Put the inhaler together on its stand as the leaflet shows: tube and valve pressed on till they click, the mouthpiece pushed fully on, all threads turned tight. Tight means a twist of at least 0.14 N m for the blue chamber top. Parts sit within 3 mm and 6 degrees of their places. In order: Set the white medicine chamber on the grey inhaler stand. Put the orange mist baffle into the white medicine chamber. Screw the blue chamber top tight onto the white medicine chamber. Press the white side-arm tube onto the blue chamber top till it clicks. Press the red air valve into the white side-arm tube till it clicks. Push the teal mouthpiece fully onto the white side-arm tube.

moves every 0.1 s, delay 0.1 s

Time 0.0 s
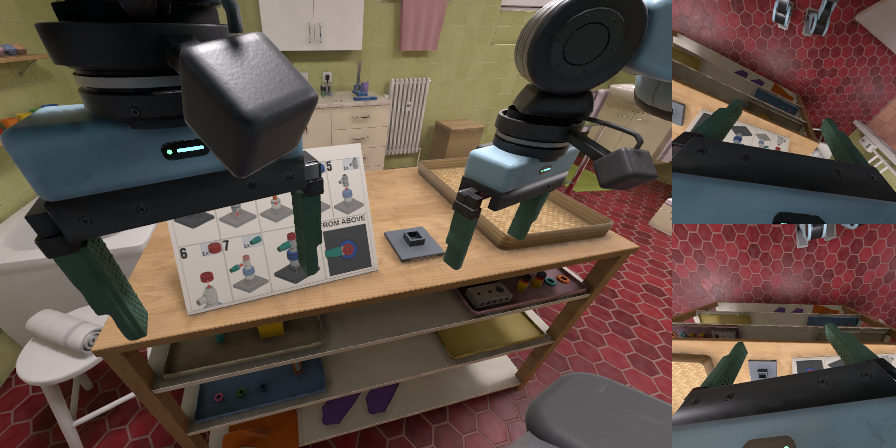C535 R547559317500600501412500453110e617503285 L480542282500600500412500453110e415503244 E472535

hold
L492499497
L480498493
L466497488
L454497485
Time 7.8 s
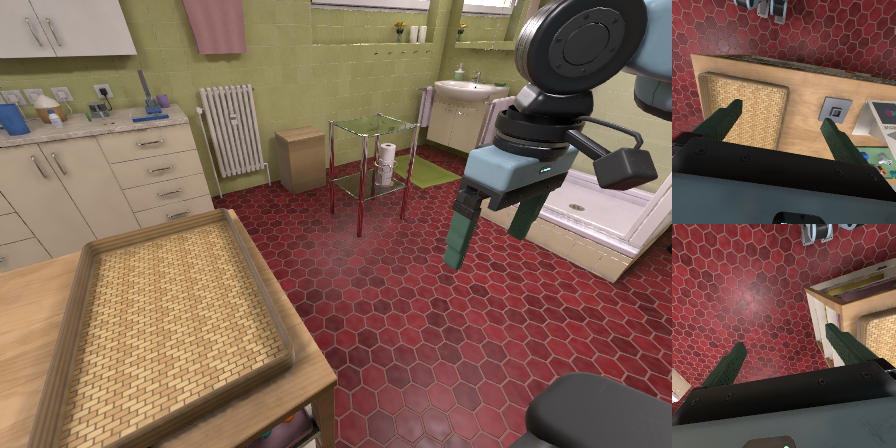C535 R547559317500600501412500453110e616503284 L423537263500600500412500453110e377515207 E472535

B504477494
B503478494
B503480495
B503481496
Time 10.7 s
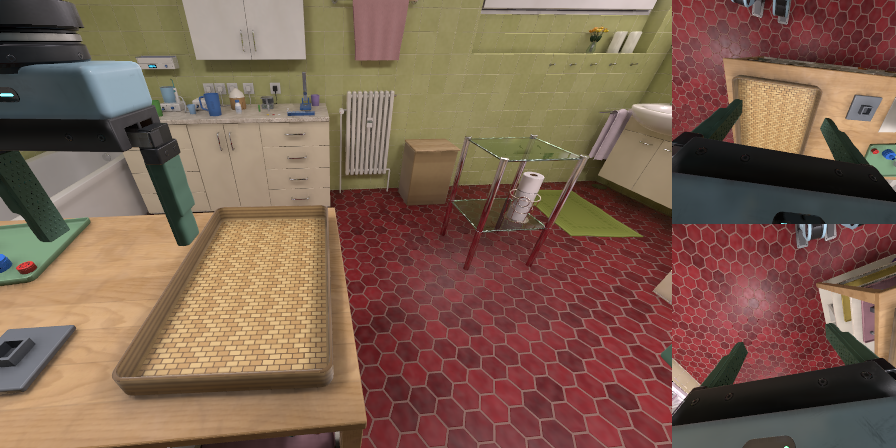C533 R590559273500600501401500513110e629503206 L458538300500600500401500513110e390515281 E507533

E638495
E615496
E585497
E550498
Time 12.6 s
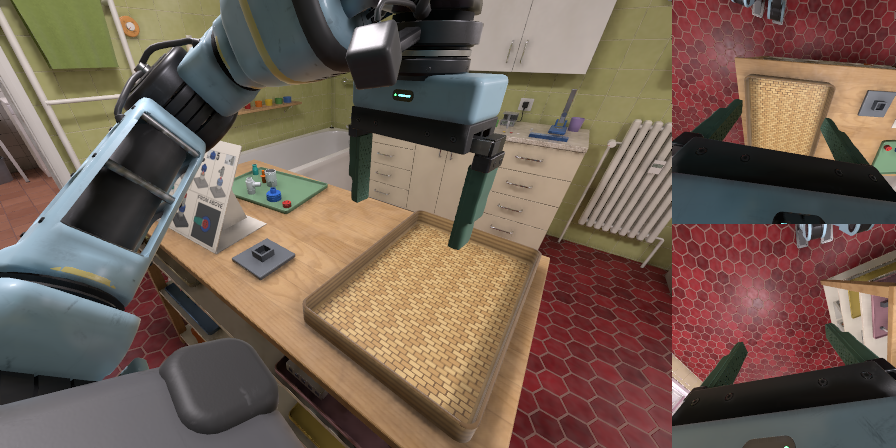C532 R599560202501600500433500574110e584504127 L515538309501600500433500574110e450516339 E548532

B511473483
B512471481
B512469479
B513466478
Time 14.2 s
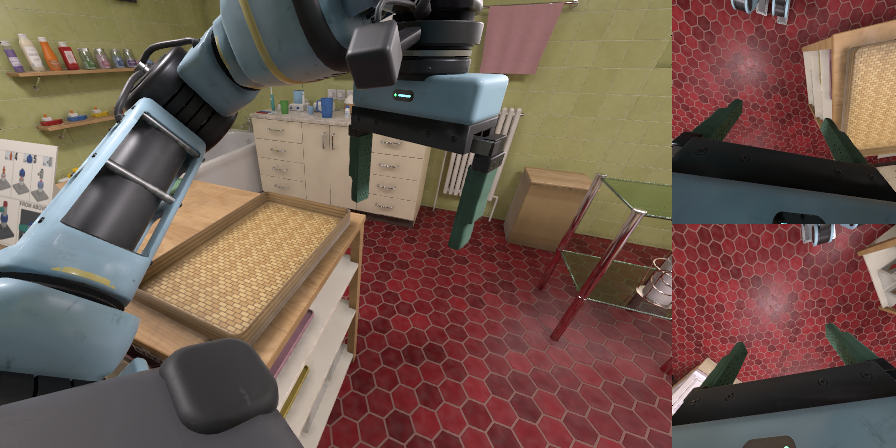C532 R599560202501600500433500574110e583504128 L515538309500600500433500574110e449516340 E548532

B512469480
B512471481
B511474483
B509476485
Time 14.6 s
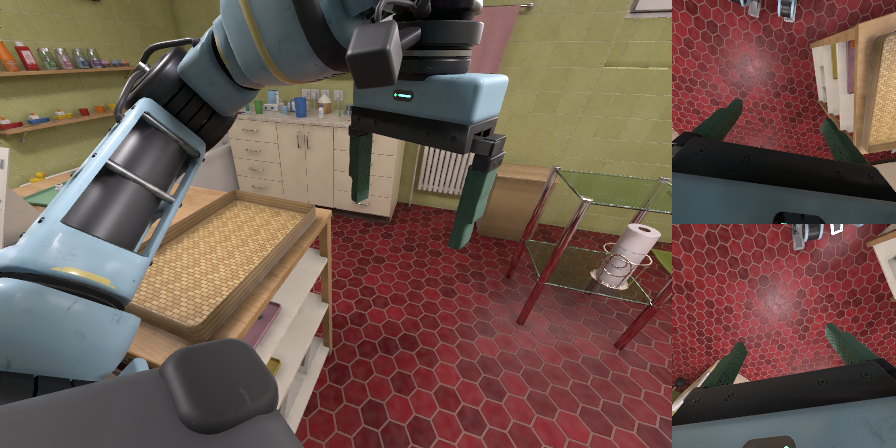C532 R599560202501600500433500574110e584504128 L515538309500600500433500574110e449516340 E548532

B508479486
B507482488
B506486491
B505489493
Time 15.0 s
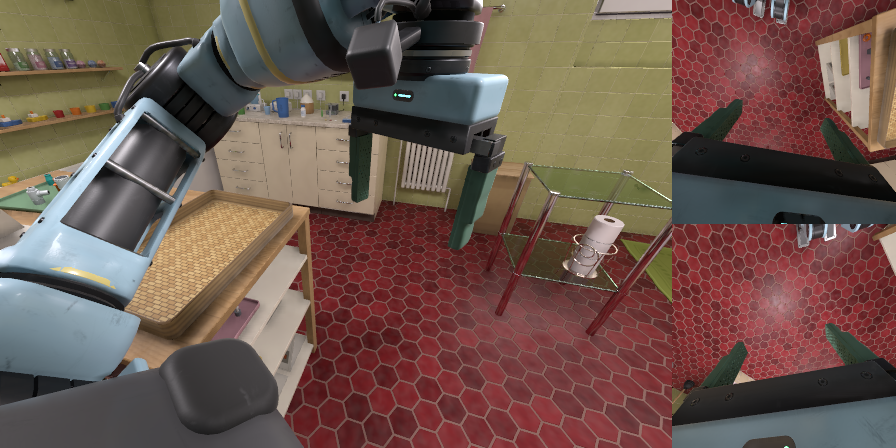C532 R599560202501600500433500574110e584504127 L515538309500600500433500574110e450516339 E548532

B503493495
B502496497
hold
B503499502
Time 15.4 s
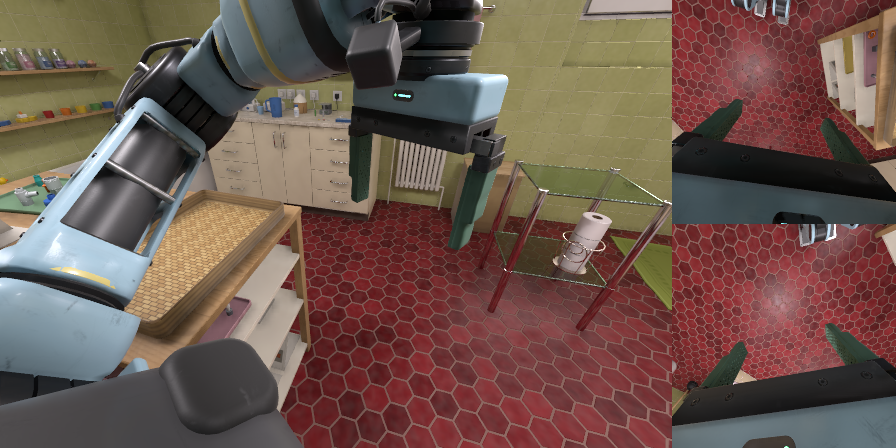C532 R599560202501600500433500574110e585504127 L515538309500600500433500574110e452516339 E548532

B506499505
B510498507
B513496509
B516495511
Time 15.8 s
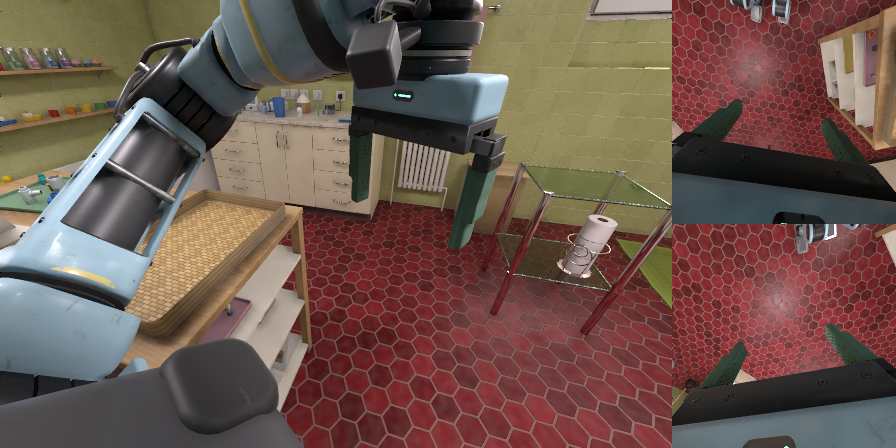C532 R599560202501600500433500574110e584504126 L515538309501600500433500574110e452516339 E548532

B520495513
B523495516
B526494518
B529494520
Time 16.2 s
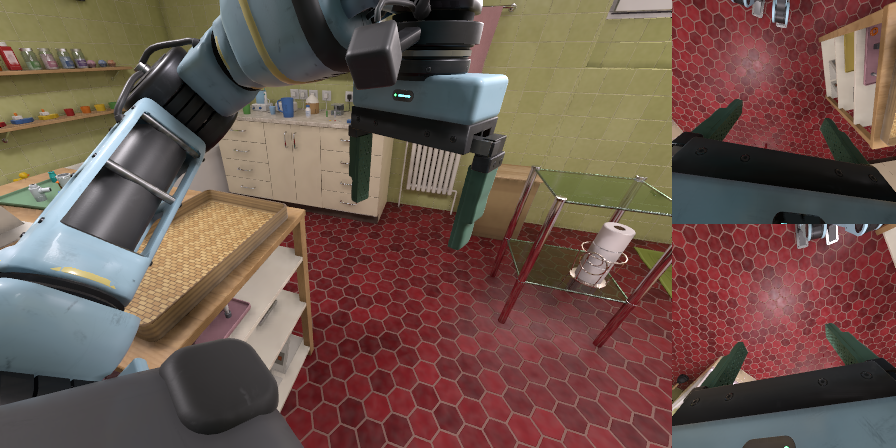C532 R599560202501600500433500574110e583504125 L515538309501600500433500574110e452516338 E548532

B533493523
B536492525
B538491527
B541491528
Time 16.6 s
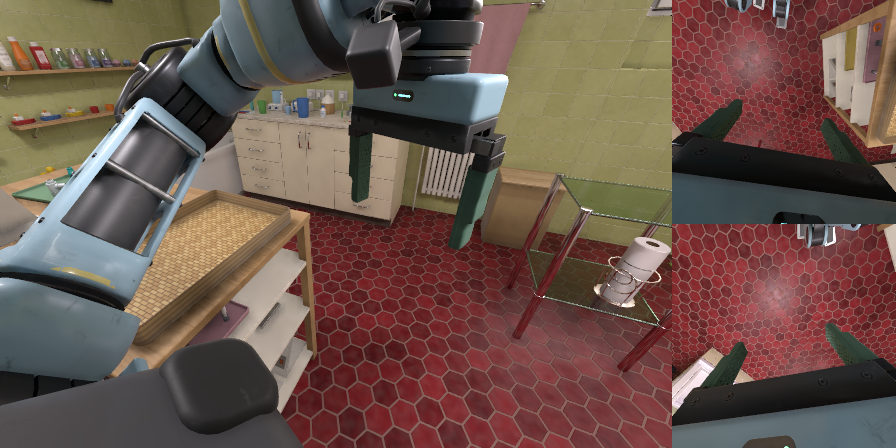C532 R599560202501600500433500574110e582504124 L515538309501600500433500574110e451516338 E548532

B544491530
B547490532
B549489535
B552489537
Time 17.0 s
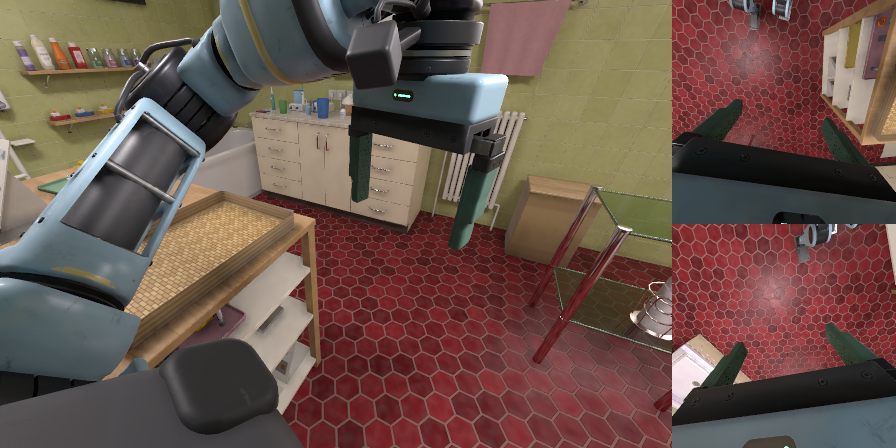C532 R599560202501600500433500574110e581504124 L515538309501600500433500574110e451516338 E548532

B554489538
B557488539
B559488540
B561488542
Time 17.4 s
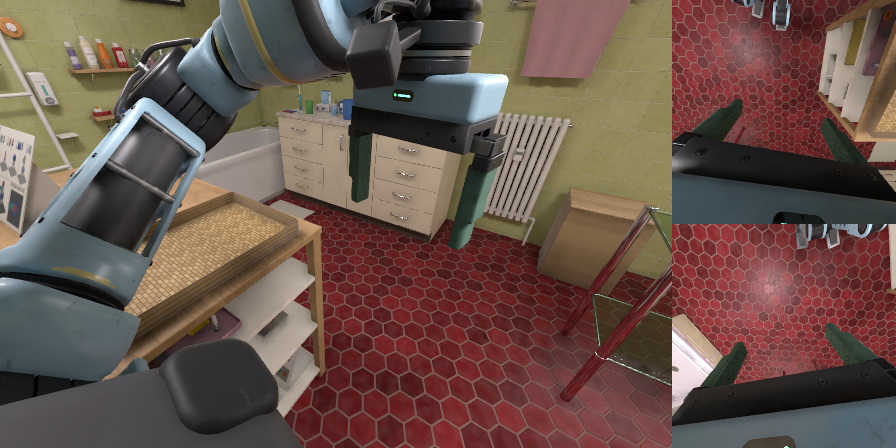C532 R599560202501600500433500574110e581504123 L515538309501600500433500574110e451516338 E548532

B563487544
B564487545
B566487546
B568486547
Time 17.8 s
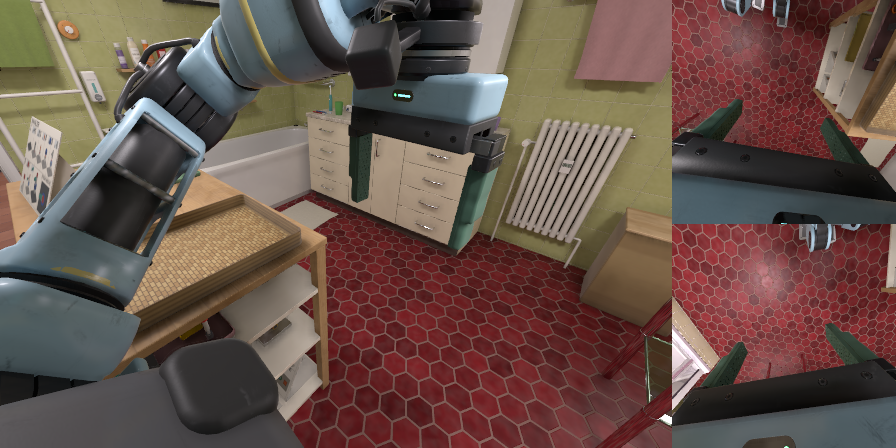C532 R599560202501600500433500574110e585504127 L515538309501600500433500574110e452516339 E548532

B569486548
B570486548
B572486549
B573486550
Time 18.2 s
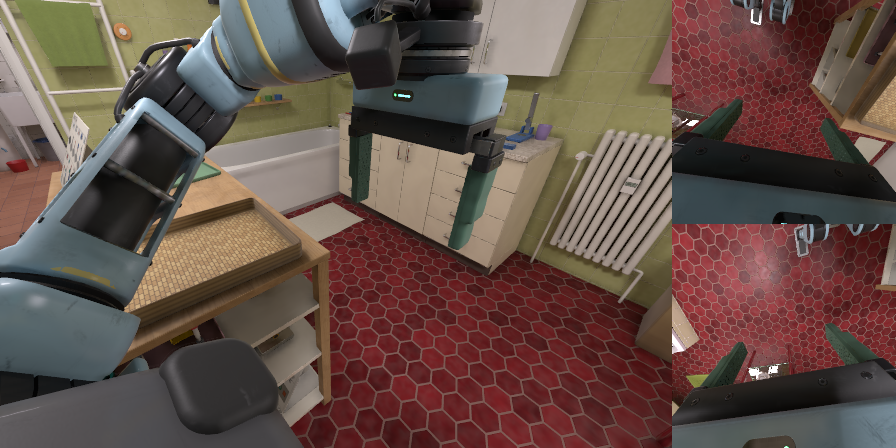C532 R599560202501600500433500574110e580504123 L515538309501600500433500574110e451516338 E548532

B574486551
B574485551
B574485552
B574485552
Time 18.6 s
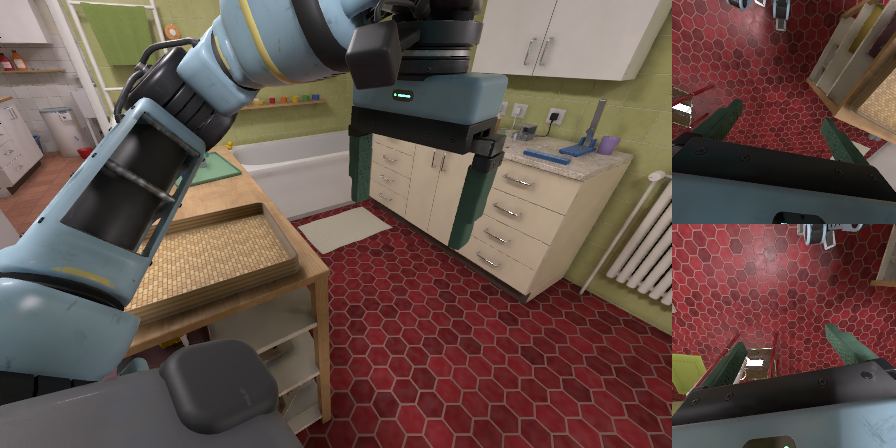C532 R599560202501600500433500574110e579504123 L515538309501600500433500574110e451516338 E548532

B574486552
B575486552
B575485551
B575485551
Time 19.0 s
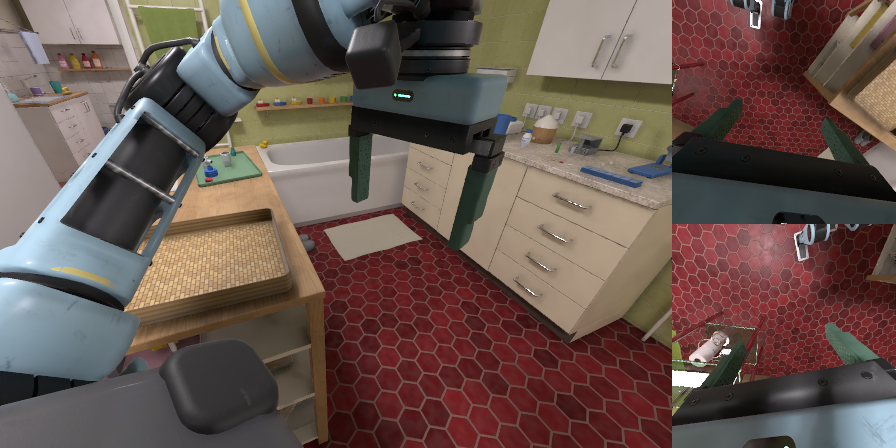C532 R599560202501600500433500574110e579504122 L515538309501600500433500574110e451516337 E548532

B574485551
B573486551
B572486550
B571486550
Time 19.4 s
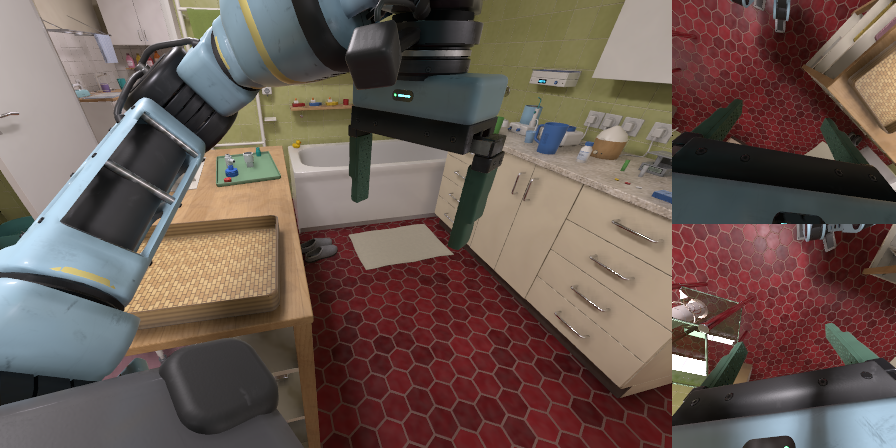C532 R599560202501600500433500574110e585504127 L515538309501600500433500574110e452516339 E548532

B571486549
B569486548
B568486547
B566487546
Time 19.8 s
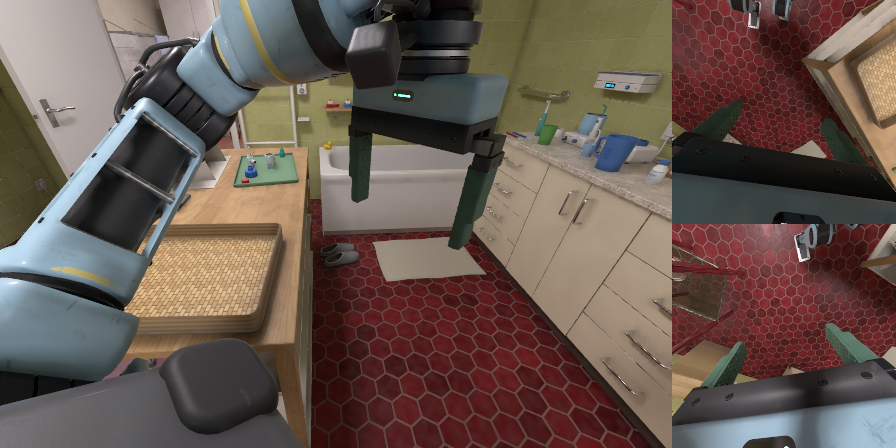C532 R599560202501600500433500574110e580504123 L515538309501600500433500574110e451516338 E548532

B564487544
B563487543
B561487542
B559488541
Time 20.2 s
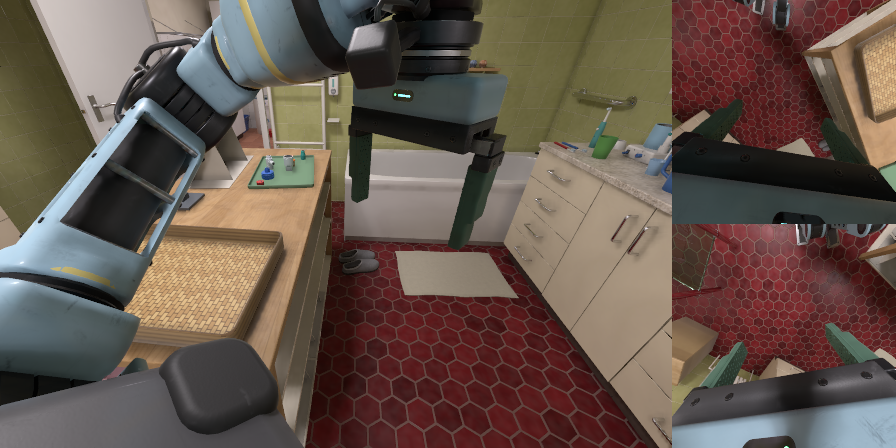C532 R599560202501600500433500574110e580504123 L515538309501600500433500574110e451516338 E548532

B556488539
B554489538
B552489536
B549490534
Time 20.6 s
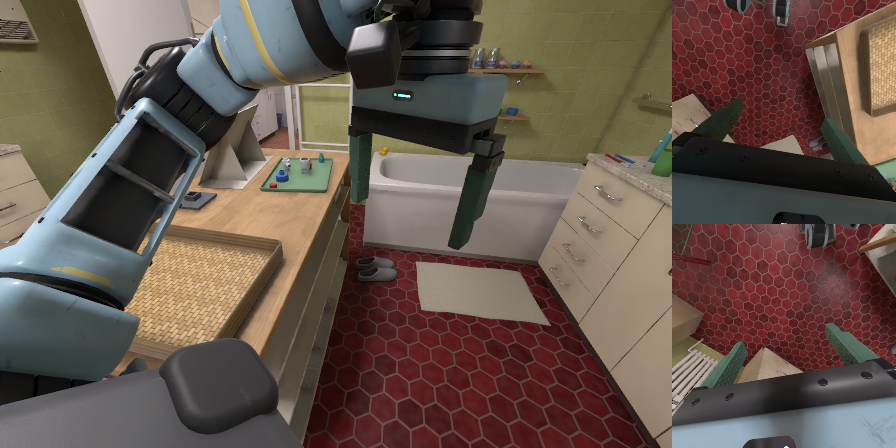C532 R599560202501600500433500574110e581504124 L515538309501600500433500574110e451516338 E548532

B547490532
B544490530
B541491529
B537492527
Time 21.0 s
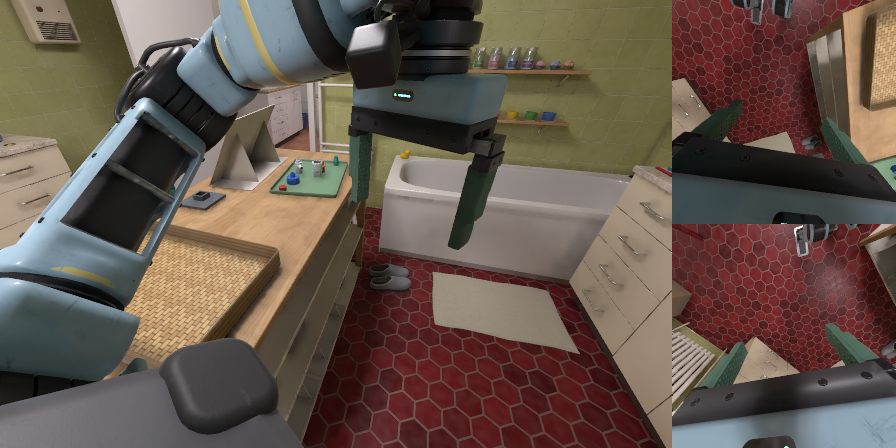C532 R599560202501600500433500574110e582504124 L515538309500600500433500574110e451516338 E548532

B535492524
B532493522
B529494520
B526494518
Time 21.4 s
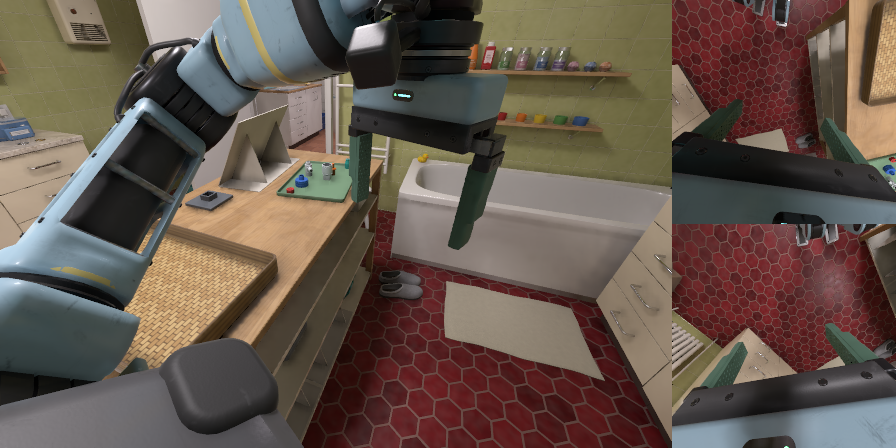C532 R598560202501600500433500574110e582504125 L515538309500600500433500574110e451516338 E548532

B522494516
B519495514
B516496511
B513497508
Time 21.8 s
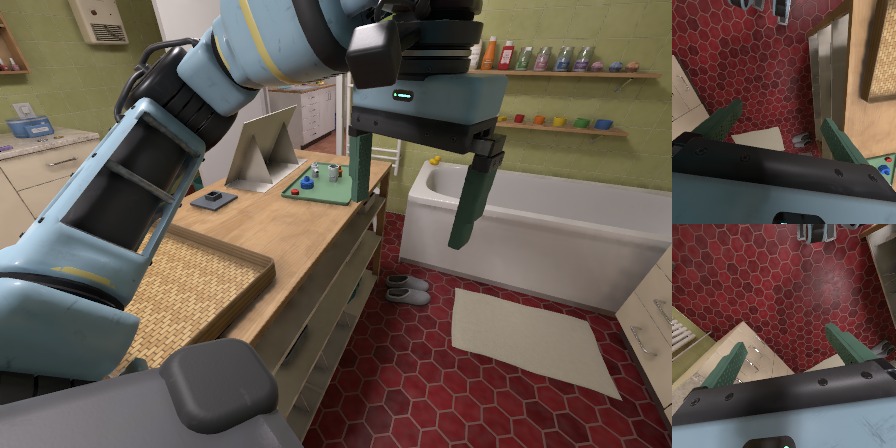C532 R599560202501600500433500574110e585504127 L515538309500600500433500574110e452516339 E548532

B509498506
B505499504
hold
hold
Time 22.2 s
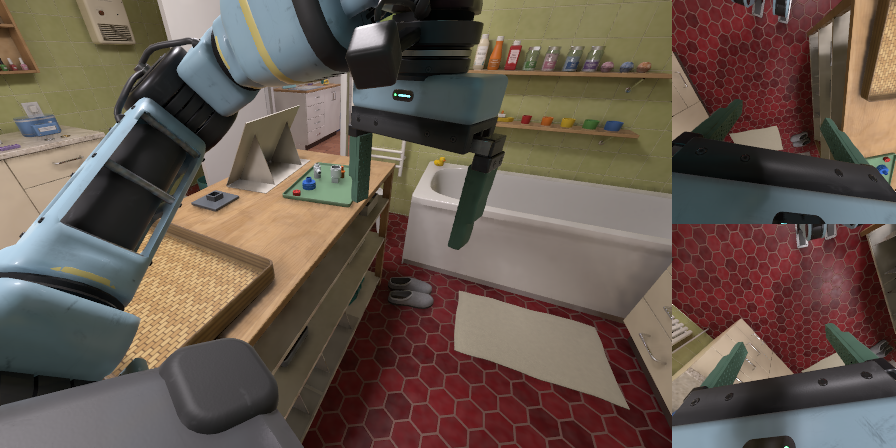C532 R599560202501600500433500574110e584504126 L515538309500600500433500574110e452516339 E548532

hold
hold
hold
hold
B504499503
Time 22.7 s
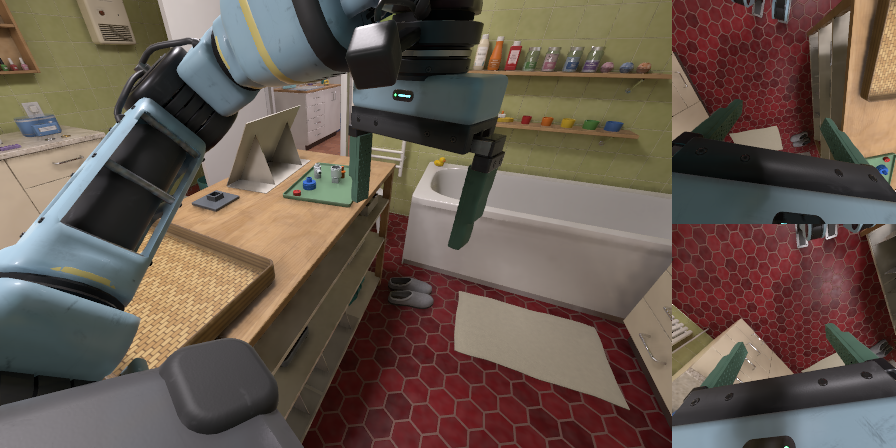C532 R599560202501600500433500574110e585504126 L515538309500600500433500574110e452516339 E548532

B509499506
B514498509
B519497512
B524496516
